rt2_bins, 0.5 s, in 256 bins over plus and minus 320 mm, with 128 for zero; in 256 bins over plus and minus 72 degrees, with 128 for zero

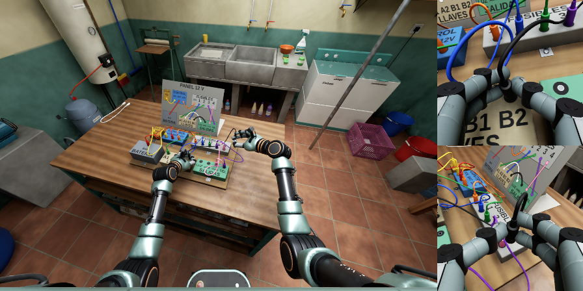R 674 -82 203, 70 60 -39, 68 -71 14, 5, tips 0 -10 144, 12 12 146, -12 12 146. L 650 151 89, 82 -23 -53, -39 -90 -21, 3, tips 0 9 144, 12 -8 146, -12 -14 147. Base. Head 0 48. Camera 133 0 746, 67 0 -74, 0 -100 0

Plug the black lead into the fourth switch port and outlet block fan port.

0 128 128 128 128 128 128 255 128 128 128 128 128 128 128 128 128 128 128 126 128 128 128 255 128 128 128 128 128 128 128 128 128 128 128 128 128 128
